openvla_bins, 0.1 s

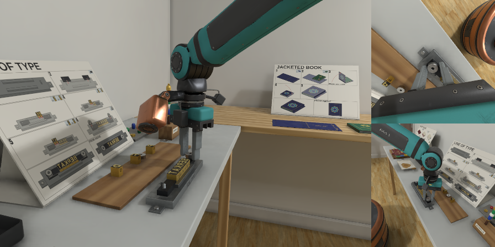R 11 74 675, -2 97 22, 68 17 -71, 32. Camera 262, 1 -98 -22

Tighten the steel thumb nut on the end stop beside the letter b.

128 128 128 128 128 128 6
